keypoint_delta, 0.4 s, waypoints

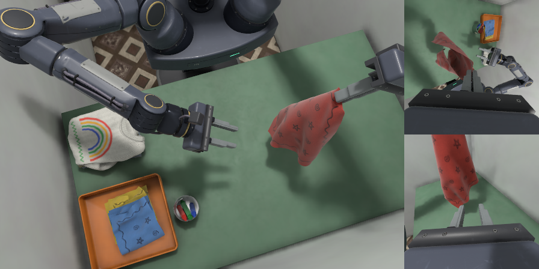R 71 728 183, 87 48 -12, -14 0 -99, 33. L 266 525 212, -57 82 -7, -82 -57 -10, 2. Base. Camera 984, 0 97 25, 100 0 0

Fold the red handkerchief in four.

R500501500501498500501498500 L499499499496496500503502501
